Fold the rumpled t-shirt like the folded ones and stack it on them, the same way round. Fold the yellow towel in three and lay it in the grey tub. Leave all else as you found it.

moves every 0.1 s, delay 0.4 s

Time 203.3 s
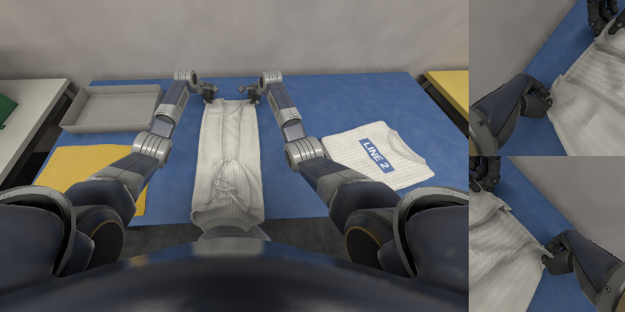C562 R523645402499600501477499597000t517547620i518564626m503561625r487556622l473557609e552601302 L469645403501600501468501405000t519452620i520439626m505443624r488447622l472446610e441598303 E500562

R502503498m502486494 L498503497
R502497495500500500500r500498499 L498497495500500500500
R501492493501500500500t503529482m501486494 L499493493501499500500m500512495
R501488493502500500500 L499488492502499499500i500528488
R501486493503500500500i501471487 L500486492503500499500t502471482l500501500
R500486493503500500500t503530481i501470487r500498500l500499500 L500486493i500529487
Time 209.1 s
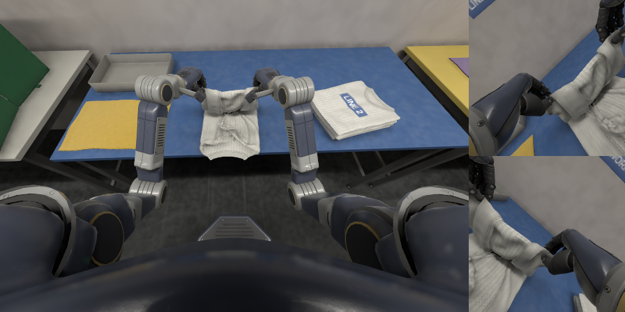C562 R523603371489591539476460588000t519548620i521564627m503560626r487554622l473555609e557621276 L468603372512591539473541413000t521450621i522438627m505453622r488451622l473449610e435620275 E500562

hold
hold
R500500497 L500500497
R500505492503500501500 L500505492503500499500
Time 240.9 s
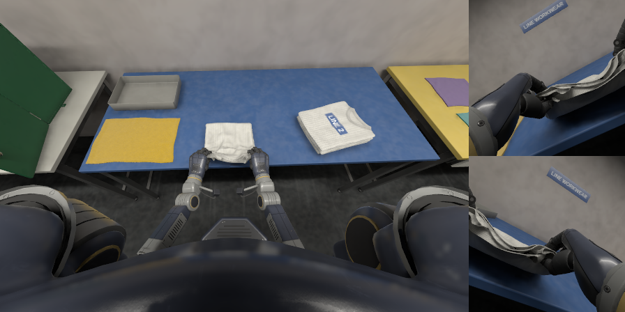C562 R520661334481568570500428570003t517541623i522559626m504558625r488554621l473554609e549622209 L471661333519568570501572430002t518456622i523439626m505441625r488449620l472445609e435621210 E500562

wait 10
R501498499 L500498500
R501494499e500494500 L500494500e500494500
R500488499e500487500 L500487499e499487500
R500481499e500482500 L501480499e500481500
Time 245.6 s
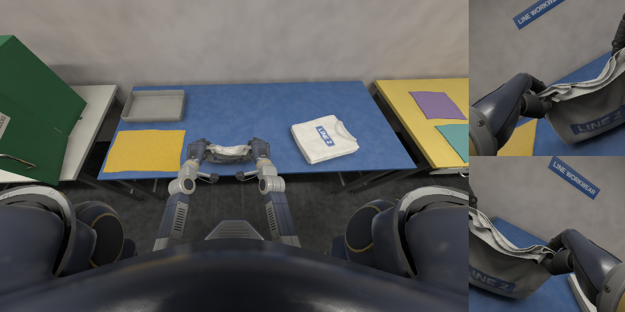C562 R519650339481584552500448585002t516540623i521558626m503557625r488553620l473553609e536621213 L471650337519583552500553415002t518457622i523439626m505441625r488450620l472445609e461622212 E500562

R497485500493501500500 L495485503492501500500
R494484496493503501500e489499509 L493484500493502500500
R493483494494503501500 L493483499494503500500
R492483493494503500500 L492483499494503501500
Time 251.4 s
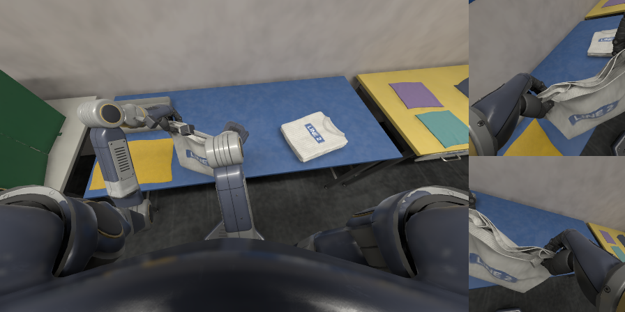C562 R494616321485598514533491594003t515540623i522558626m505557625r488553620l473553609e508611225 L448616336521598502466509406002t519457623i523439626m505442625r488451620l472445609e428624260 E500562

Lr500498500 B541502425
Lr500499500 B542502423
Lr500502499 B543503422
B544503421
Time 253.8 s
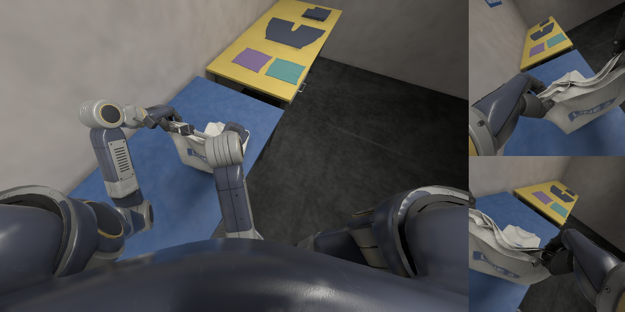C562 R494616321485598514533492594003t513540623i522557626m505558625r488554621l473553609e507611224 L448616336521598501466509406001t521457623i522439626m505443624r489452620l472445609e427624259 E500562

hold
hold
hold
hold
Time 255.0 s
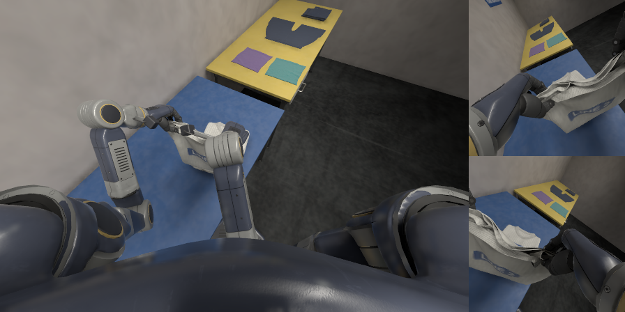C562 R494616321485598514533492594003t513540623i522557626m505558625r488554621l473553609e507611224 L448616336521598502466509406001t521457623i522439626m505443624r489452620l472445609e427624259 E500562

hold
hold
hold
hold
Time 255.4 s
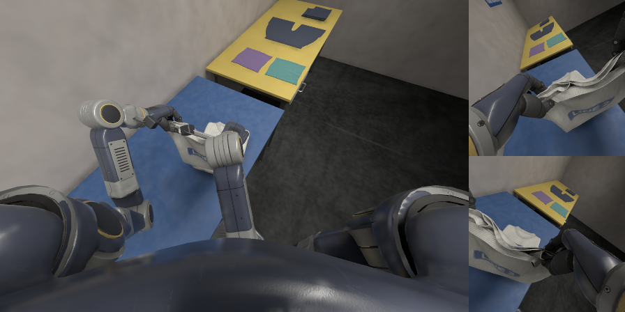C562 R494616321485598514533492594003t513540623i522557626m505558625r488554621l473553609e507611224 L448616335521598501466509406001t521457623i522439626m505443624r489452620l472445609e427624259 E500562

R500505498 L500505497
R499510496499499500500 L499510495499499500500
R499512495 L498511494499499501500
R500512495499500501500 L498511494499499501500
R499512495499500501500 L498512494
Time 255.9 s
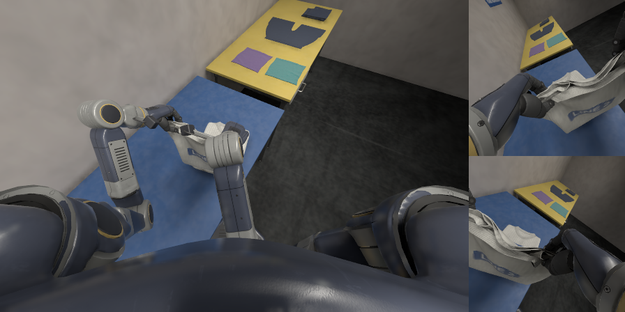C562 R494617321485598514533492594003t513540623i522557626m505558625r488554621l473553609e508611224 L448617335521598501466509406001t521457623i522439626m505443624r489452620l472445609e428625258 E500562

R499511496 L498512494499499501500
R499512496499499500500 L498512494499499501500
R499512497 L499511496499499500500
R501510503499499501500 L501510502498500500500
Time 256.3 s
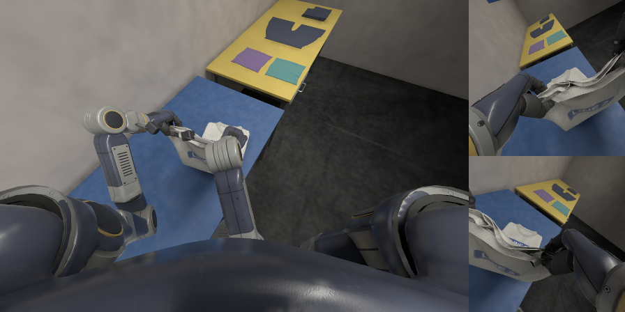C562 R493622319484598512533494594003t513540623i522557626m505558625r488554621l473553609e512613222 L446621333520598500468507406001t521457623i522439626m505443624r489452620l472445609e432627254 E500562

R504508509498500501500 L504508509498500501500
R505507513498500501500 L505507513498500501500
R505507513498500501500 L505507514498500501500
R506507513498500501500e495500513 L505507513498500501500
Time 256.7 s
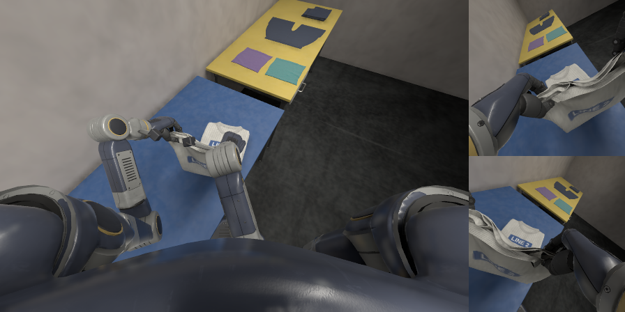C562 R492628319483598511531495595003t513540623i522557626m505558625r488554621l473553609e514615222 L445628333520598498469505405001t521457623i522439626m505443624r489452620l472445609e434628251 E500562

R505507512498500501500 L505506512498500501500
R505507512498500501500 L506506511
R505506511 L505506511499500501500
R505506511499500501500 L505506512498500501500
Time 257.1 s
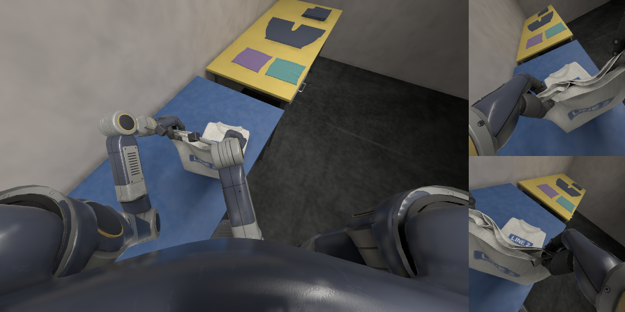C562 R494631324482598507531499595003t513540623i522557626m505558625r488554621l473553609e511614226 L447631338519598495468501405001t521457623i522439626m505443624r489452620l472445609e432626255 E500562

R505506512498500501500 L505506512498500501500
R505506512498501501500 L505506512498500501500
R505506511498500501500 L504505512
R506506511498500500500 L505506511498500501500
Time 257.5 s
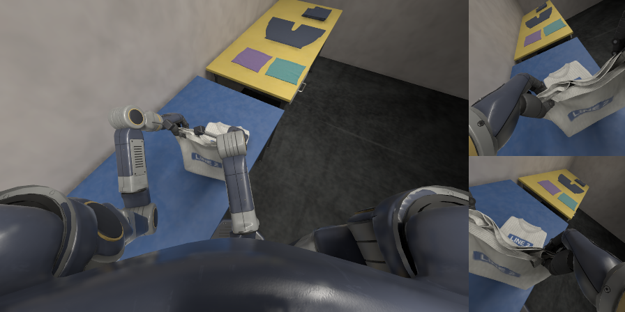C562 R495635331481598504531502595003t513540623i522557626m505558625r488554621l473553609e509613231 L449634344517598492468497405001t521457623i522439626m505443624r489452620l472445609e429625260 E500562

R505505511498500501500 L505506511
R505506511498500501500 L505505511498500501500
R505506512 L504505511
R505506512498500501500 L505506512498500501500
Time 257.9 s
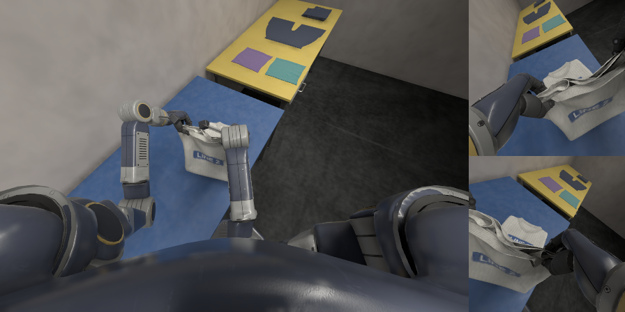C562 R497637336480598501531506595003t513540623i522557626m505558625r488554621l473553609e506612237 L450637349516598489468495405001t521457623i522439626m505443624r489452620l472445609e428623264 E500562

R505506510 L505505511
R503503506 L503503506i497527488
L501500500500499500500
hold
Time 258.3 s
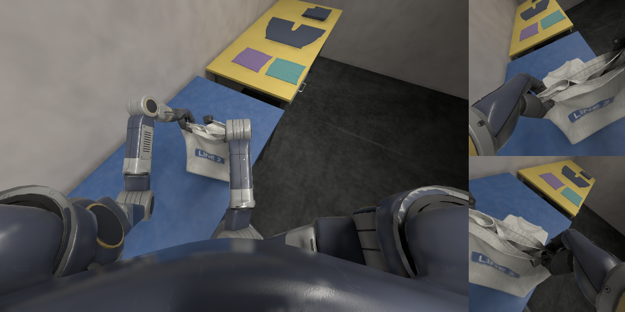C562 R499641342479598497531509595003t513540623i522557626m505558625r488554621l473553609e504610243 L452641355515598485468490406001t521457623i522439626m505443624r489452620l472445609e427621269 E500562

hold
hold
hold
R502500500
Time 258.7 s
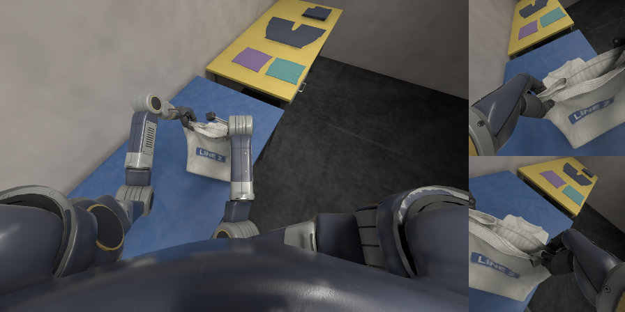C562 R499642344479598497531510595003t513540623i522557626m505558625r488554621l473553609e503610244 L452642357515598484469490405001t520457623i521439626m505443624r489452620l472445609e427620270 E500562

hold
hold
hold
hold
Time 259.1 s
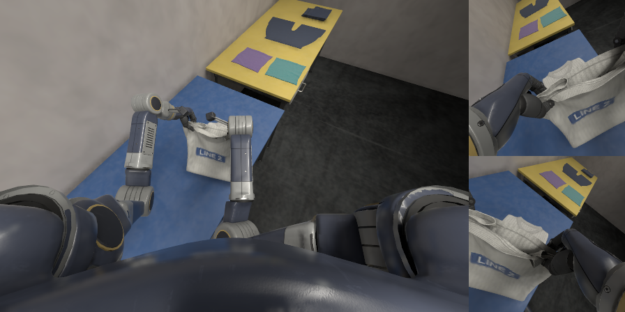C562 R499642344479598497531510595003t513540623i522557626m505558625r488554621l473553609e503610245 L452642357515598485469490405001t520457623i521439626m505443624r489452620l472445609e427620271 E500562

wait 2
R501499499499500500500
R500499497 L500499498 B501499500
R499499495 L499499496 B503498500
R499500494e504503497 L499499494 B505497500
R499500494 L498499493 B506497500
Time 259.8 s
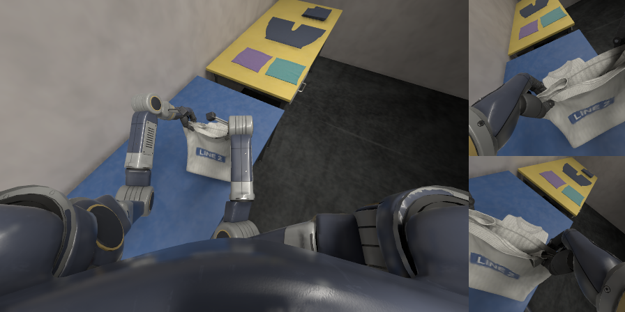C562 R499642344479598497531510595003t513540623i522557626m505558625r488554621l473553609e503610245 L452642357515598485469490405001t520457623i521439626m505443624r489452620l472445609e427620271 E500562

R498499492 L497499492 B507496500
R496499490 L496499490 B509495500
R495499489 L496499489 B510494500
R495500488 L495499489 B511494500
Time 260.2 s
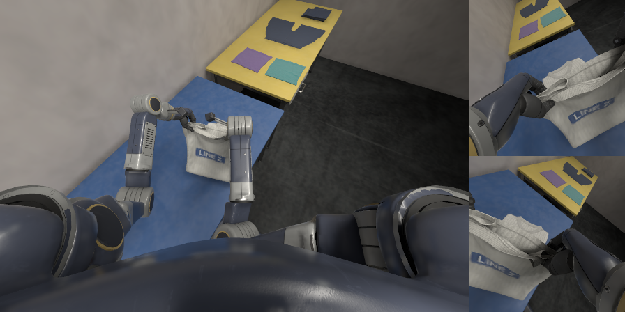C562 R499642342479598496531510595003t513540623i522557626m505558625r488554621l473553609e505611244 L452642356515598485469490405001t520457623i521439626m505443624r489452620l472445609e427621269 E500562

R495500487 L495499488 B512494500
R494499487 L494500486 B513493500
R493499487 L493499486e498503490 B513492500
R494499486 L494499486 B513492500
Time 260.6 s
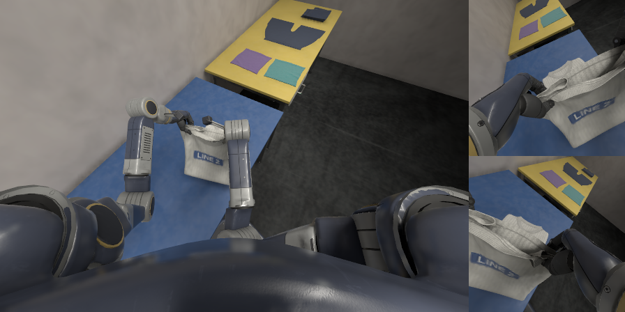C562 R496642338479598496531510595003t513540623i522557626m505558625r488554621l473553609e506611240 L449642352515598485469490405001t520457623i521439626m505443624r489452620l472445609e428623266 E500562

R494499485 L494499485 B514492500
R493500485 L493499485 B514492501
R493500485 L493499486 B513492501
R494499486 L494499486 B513493500
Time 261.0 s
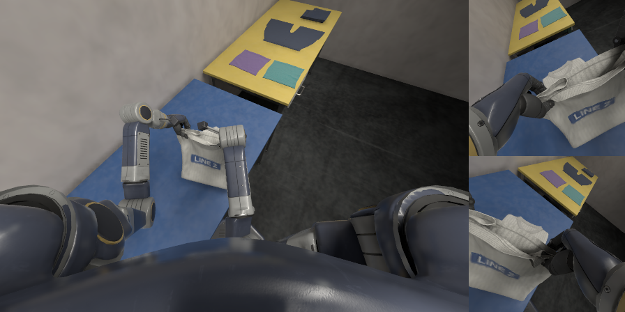C562 R493642332479598496531510595003t513540623i522557626m505558625r488554621l473553609e507612234 L446642345515598485469490405001t520457623i521439626m505443624r489452620l472445609e428624260 E500562

R494499486 L494499486 B513493500
R494500487 L494499487 B513493500
R494500488e506503493 L494499488 B512493500
R495499489 L495499489499501500500 B510494500
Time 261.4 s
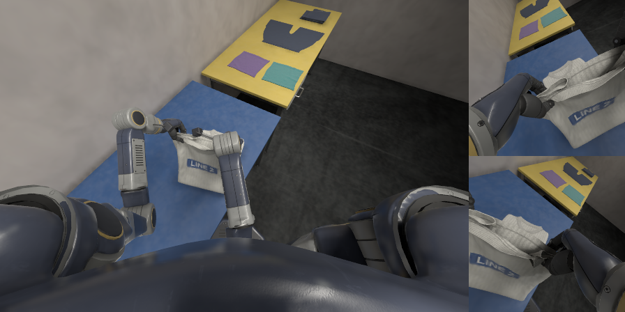C562 R489642326479598496531510595003t513540623i522557626m505558625r488554621l473553609e508613229 L442642339515598485469490405001t520457623i521439626m505443624r489452620l472445609e430626256 E500562

R496499489 L496499490 B509495500
R496499489 L496499490 B508495500
R497499492 L496499491 B507496500
R498499494 L498499493 B506497500
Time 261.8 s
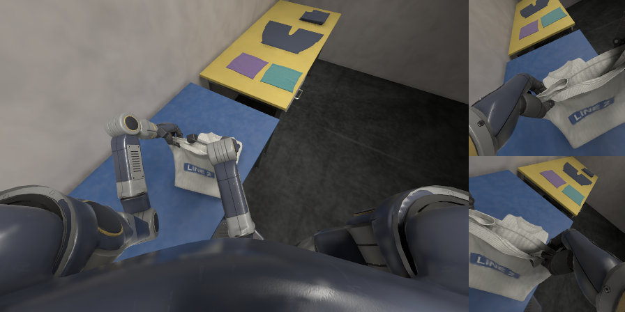C562 R486642321479598496531510595003t513540623i522557626m505558625r488554621l473553609e511614225 L439642334515598484469490406001t520457623i521439626m505443624r489452620l472445609e432627252 E500562

R499499495 L499499495 B504498500
B503499500
hold
R500500498
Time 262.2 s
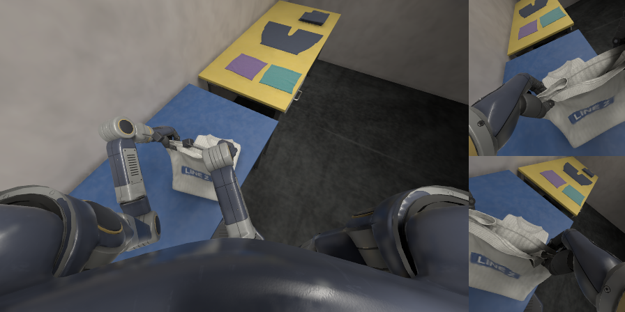C562 R485642318479598496531510595003t513540623i522557626m505558625r488554621l473553609e512614224 L438642331515598484468490406001t520457623i521439626m505443624r489452620l472445609e434628251 E500562

hold
L501499498
R502499499
hold
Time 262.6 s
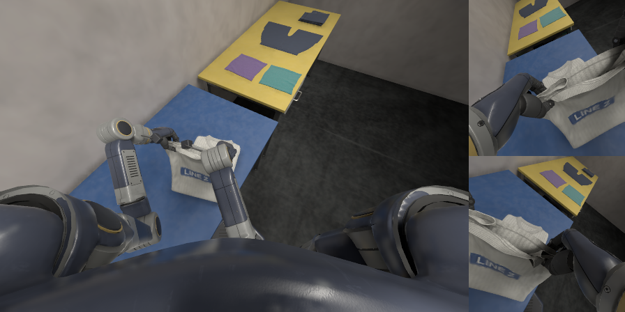C562 R484642317479598496531511595003t513540623i522557626m505558625r488554621l473553609e512614223 L437642330515598484468489406001t520457623i521439626m505443624r489452620l472445609e434628250 E500562

hold
hold
hold
hold
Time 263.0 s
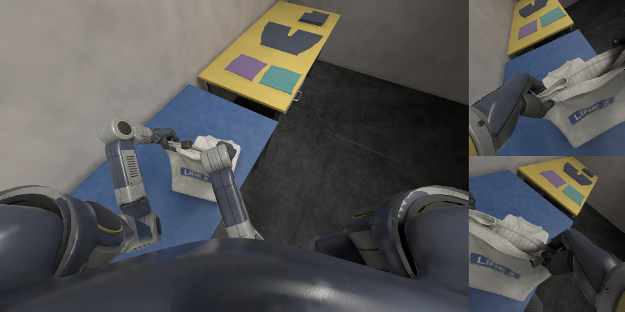C562 R484642317479598496531511595003t513540623i522557626m505558625r488554621l473553609e512614223 L437642330515598484468489406001t520457623i521439626m505443624r489452620l472445609e434628250 E500562

B503499500
B513496500
B525493500
B533491500
B532491500
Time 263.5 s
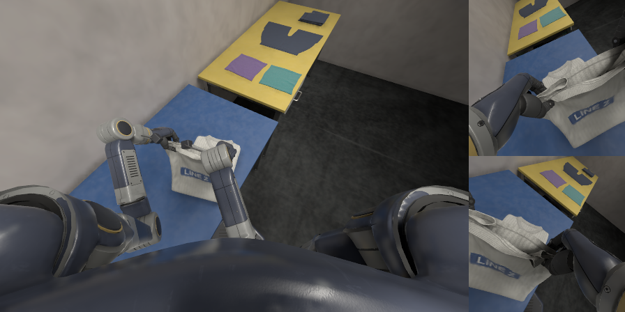C562 R484642318479598496531510595003t513540623i522557626m505558625r488554621l473553609e512614224 L437642331515598484468490406001t520457623i521439626m505443624r489452620l472445609e434628251 E500562

B522494500
B509498500
hold
hold
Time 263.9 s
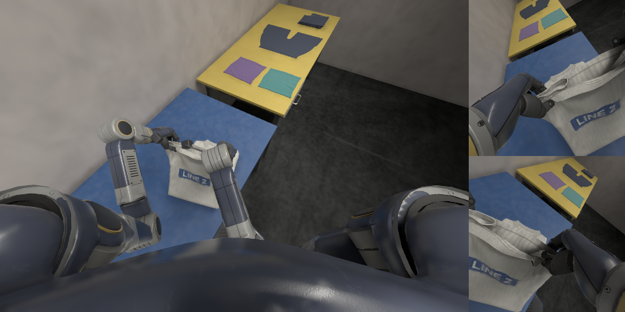C562 R484642317479598496531511594003t513540623i522557626m505558625r488554621l473553609e511613220 L437642330515598483468489406001t520457623i521439626m505443624r489452620l472445609e433628247 E500562

hold
hold
hold
hold
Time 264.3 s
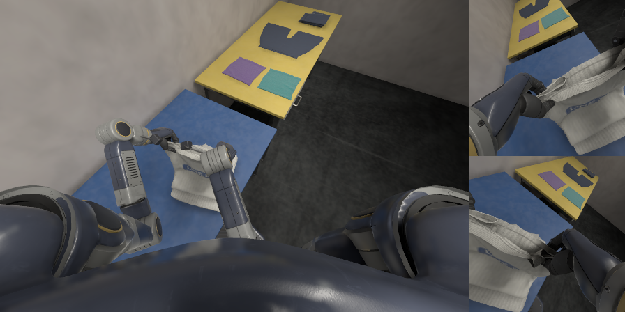C562 R484641317479598497531510595003t513540623i522557626m505558625r488554621l473553609e513614224 L437641330515598485468490406001t520457623i521439626m505443624r489452620l472445609e435628251 E500562

hold
hold
hold
R501499498 L501499498
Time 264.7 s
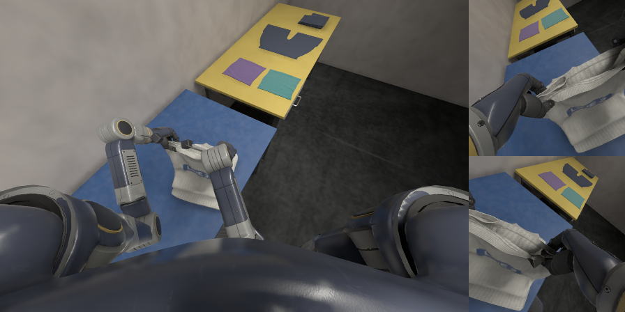C562 R484642317479598496531511594003t513540623i522557626m505558625r488554621l473553609e512614222 L437642330515598484468489406001t520457623i521439626m505443624r489452620l472445609e434628250 E500562

hold
hold
hold
hold
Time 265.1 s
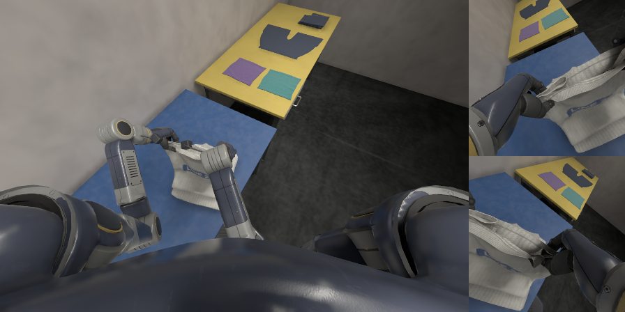C562 R484642317479598496531510595003t513540623i522557626m505558625r488554621l473553609e512614224 L437642331515598484468490406001t520457623i521439626m505443624r489452620l472445609e434628251 E500562

hold
hold
hold
R503505503498500501500 L503504503498500501500
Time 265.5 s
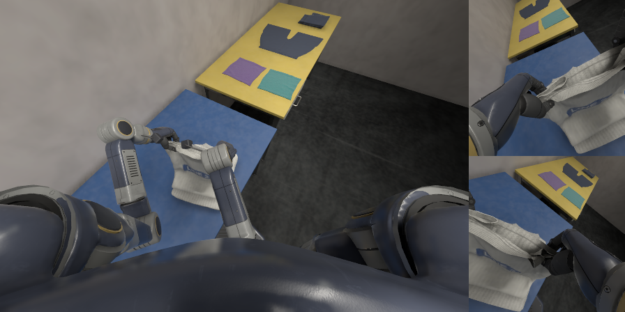C562 R484642317479598496531511595003t513540623i522557626m505558625r488554621l473553609e512614223 L437642330515598484468489406001t520457623i521439626m505443624r489452620l472445609e434628250 E500562

R504510506497500501500 L504509506497500501500
R505511507497500501500 L504511507497500501500
R504510507496500502500 L504510507497500502500
R504510506496501502500 L504510507496500502500
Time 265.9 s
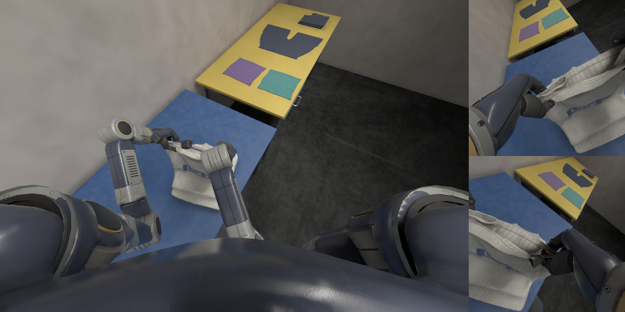C562 R484643318478597495531512594003t513540623i522557626m505558625r488554621l473553609e511614224 L438643331514597483468488406001t520457623i521439626m505443624r489452620l472445609e433628251 E500562

R504510505497501502500 L504510506496500501500
R504510506497500501500 L504510506497499501500
R505511507497500501500 L505510507497499502500
R504511507497500501500 L504511507497500502500
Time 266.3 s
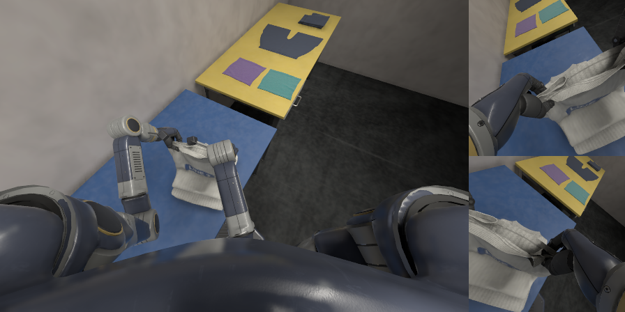C562 R486648321476596489531519593003t513540623i522557626m505558625r488554621l473553609e509613227 L439648335512596476469481407001t520457623i521439626m505443624r489452620l472445609e431627254 E500562

R504512507496500501500 L504512507497500501500
R504512507496500502500 L504512508497500501500
R504512508496500502500 L503511508496500502500
R503511508497500501500 L503511507496500502500
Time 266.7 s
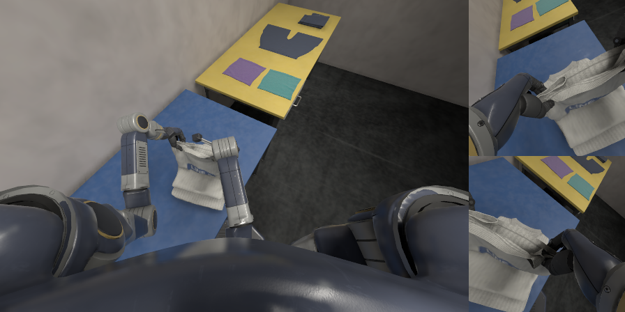C562 R487653324475596485531523592003t513540623i522556626m505558625r488554621l473553609e508613232 L440653338511595472470476408001t520457623i521439626m505443624r489452620l472445609e430626257 E500562

R503511507497500501500 L504511507497500501500
R504512507496500502500 L504512507497500501500
R504511507 L503511507497500501500
R503506504498500501500 L502506504
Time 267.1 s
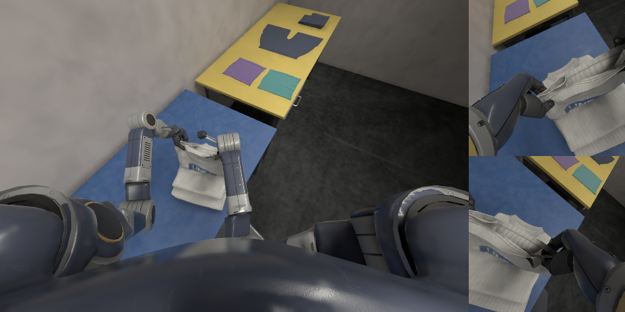C562 R488659328473594479530529591003t513540623i522556626m505558625r488554621l473553609e506612237 L441659341509594466470470409001t520457623i521439626m505443624r489452620l472445609e428624261 E500562

R502501500499500500500
R501499498
hold
hold
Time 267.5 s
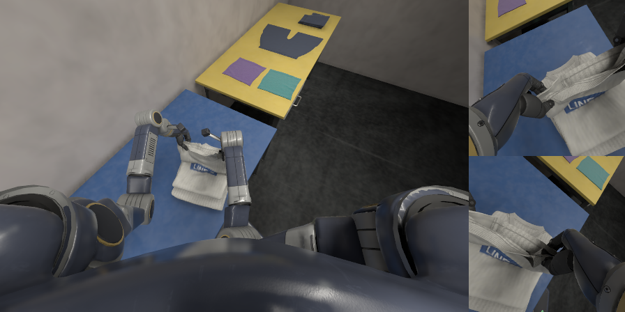C562 R489663331471592474529534589003t513540623i522556626m505558625r488554621l473553609e505611242 L442663344508592462470466411001t520457623i521439626m505443624r489452620l472445609e427622265 E500562

hold
hold
L502499500
hold
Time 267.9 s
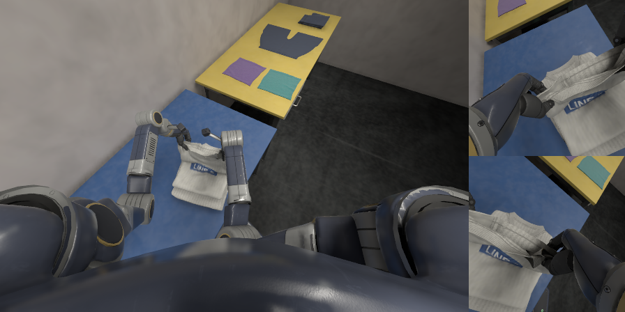C562 R489663331471592474529534589003t513540623i522556626m505558625r488554621l473553609e505611242 L442663344508592463470466411001t520457623i521439626m505443624r489452620l472445609e427623265 E500562

L501499499
hold
hold
R500491495503500499500 L500490495502500500500
R499482492505500498500e505504486 L499482491505500499500
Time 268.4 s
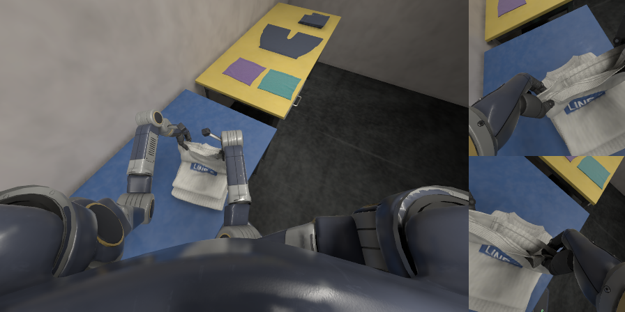C562 R489663331471592474529534589003t513540623i522556626m505558625r488554621l473553609e505611242 L442663344508592463470466411001t520457623i521439626m505443624r489452620l472445609e427623265 E500562

R499479489506500498500 L499479489506500498500
R500480489506500498500 L500480489506500498500
R500480490506500498500 L500480490506500498500
R499480491506500498500 L499480491506500498500
R499481491506500498500 L499480491506500498500
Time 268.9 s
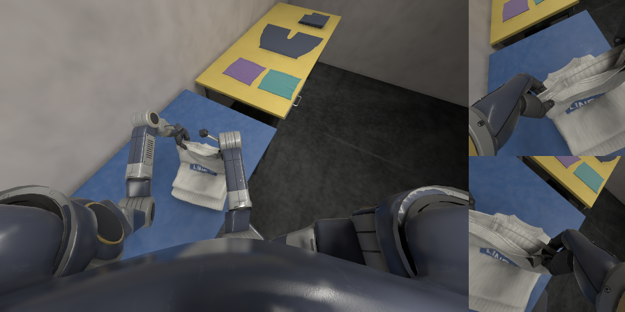C562 R488657328474594480530527591003t513540623i522556626m505558625r488554621l473553609e507612237 L441657342509594469470473409001t520457623i521439626m505443624r489452620l472445609e428624261 E500562

R499481491506500498500 L499480491505500498500
R500480493506500498500 L500480493505500498500
R500480495505500499500 L500480495505500498500
R500480495504500499500 L500480495504500498500
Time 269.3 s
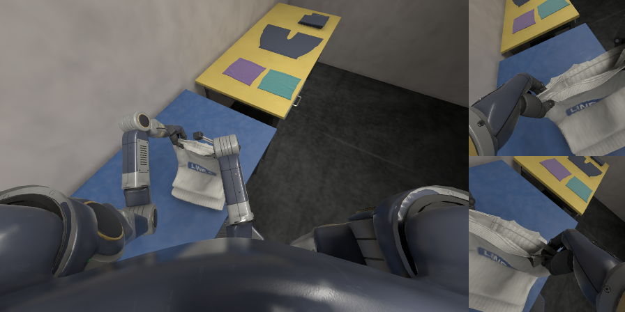C562 R488649325477597490531517593003t513540623i522556626m505558625r488554621l473553609e509613230 L441648339512597478469483406001t520457623i521439626m505443624r489452620l472445609e431626256 E500562

R500480495504500498500 L500480496504500499500
R500480496505500498500 L500480496504500499500
R500481496505500499500e502501497 L500480495505500498500l500501500
R500481495505500499500 L500480495505500498500
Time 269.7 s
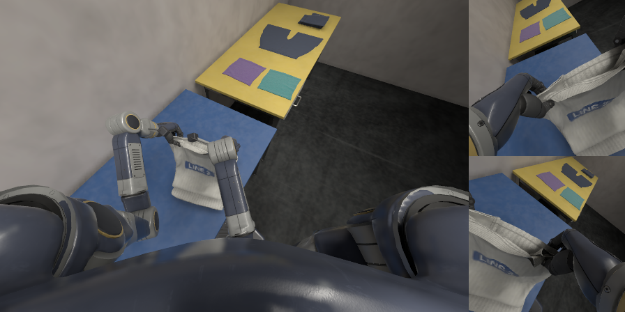C562 R487640323479598498531509594003t513540623i522556626m505558625r488554621l473553609e509613227 L440640337515598486469491405001t520457623i521439626m505443624r489452620l472445609e432627255 E500562

R500480495505500498500 L501480495504501499500
R500480495504500498500 L501480496504500499500e493498501
R500482495504500499500 L500482496504500498500
R500489497 L500489497
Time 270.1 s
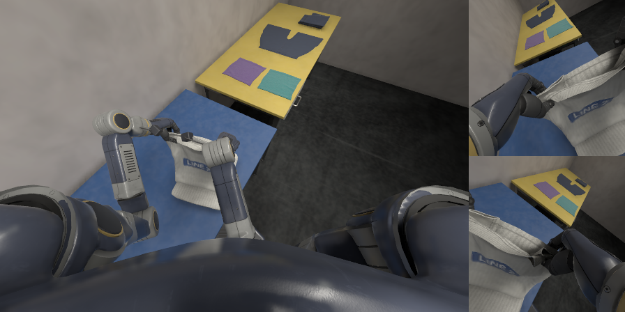C562 R487631322481598505532501595003t513540623i522557626m505558625r488554621l473553609e510613225 L440631335517598493469499405001t520457622i521439626m505443624r489452620l472446609e431627254 E500562

L501496498501500500500
hold
hold
R502499499 L501499499
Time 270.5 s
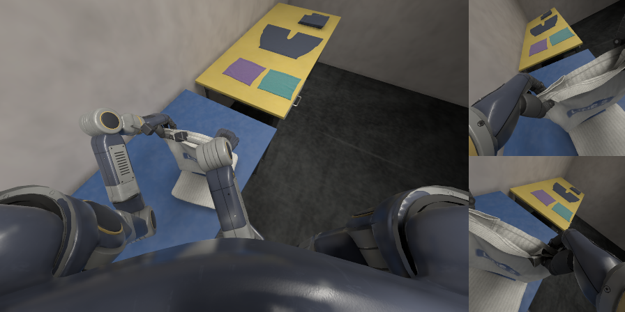C562 R487624321483598511532495595003t513540623i522557626m505558626r488554621l473553609e509611223 L440624334519598498468504405001t520457622i521439626m505443624r489452620l472446609e429626255 E500562

Li498528487
R501499498501500500500
hold
B493502500
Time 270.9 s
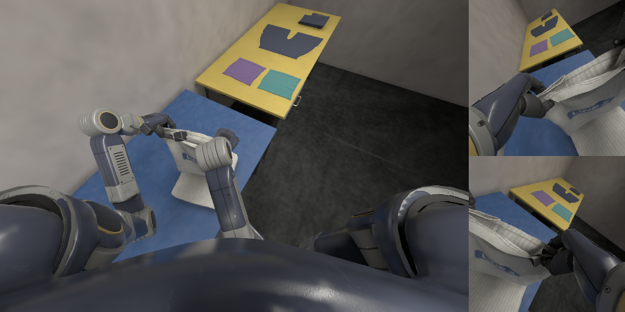C562 R487624321483598510532495595003t513540623i522557626m505558626r488554621l473553609e509611223 L440624334519598498469505405001t520457622i521439626m505443624r489452620l472446609e429626255 E500562

B481506500
B467510500
B456513500
B448515500
